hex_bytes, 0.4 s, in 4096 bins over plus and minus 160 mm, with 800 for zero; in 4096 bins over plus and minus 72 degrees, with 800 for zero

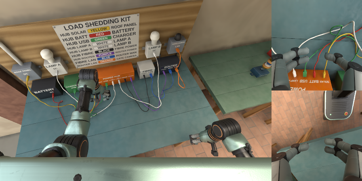R 337 740 139, 0 100 0, -100 0 0, 36, tips 0 -27 130, 12 26 130, -12 26 130. L -218 732 381, 0 100 -1, -97 0 -24, 36, tips 0 27 129, 12 -26 130, -12 -26 130. Base. Head 0 58. Camera 816, 0 85 52, 100 0 0

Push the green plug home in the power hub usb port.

8057FB801800800800B6F8008008008008008008008008008067FB7FC800800800B5D800800800800800800800800800AE664E800800800
